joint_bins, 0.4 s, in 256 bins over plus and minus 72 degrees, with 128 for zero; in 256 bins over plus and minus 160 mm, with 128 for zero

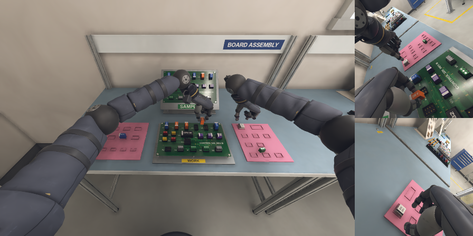R joints 88 26 -90 71 56 -107 116, 647 -245 83, 0 1 -100, 24 -97 -1, 22, tips 15 21 124, 15 72 126, 7 44 74, -10 40 66, -22 40 59. L joints 79 12 -72 64 95 -69 -37, 606 -48 90, -1 0 -100, -12 99 0, 3, tips 15 -35 125, 16 -59 125, 7 -45 62, -10 -43 56, -22 -42 51. Torso joints 662. Base. Camera 133 10 517, 73 10 -67, 13 -99 0

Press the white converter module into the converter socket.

124 124 128 114 126 131 131 58 128 128 128 128 128 128 128 128 128 128 128 128 128 128 128 127 120 126 120 127 130 125 0 128 128 128 128 128 128 128 128 128 128 128 128 128 128 128 128 128 128 128
